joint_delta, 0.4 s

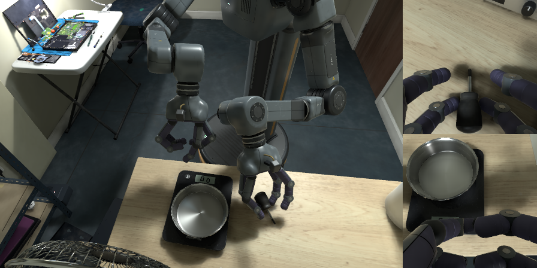R joints 64 -8 -61 69 -138 77 -71, 629 337 987, 38 39 -84, 71 -71 0, 0, tips 0 0 176, 22 14 130, -22 13 130, -22 -14 130. L joints -4 32 4 119 -6 -105 163, 521 565 915, 18 60 -78, 96 -28 0, 51, tips 22 35 176, 22 -35 176, -22 -22 177, -22 22 177. Torso joints 635. Camera 832 707 1586, -37 -53 -77, -79 61 -3

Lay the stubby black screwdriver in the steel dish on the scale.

Rt500499501i500500500m500500500r500500500 L549445520513448458423501t500500500i500499500m500509498r500491497
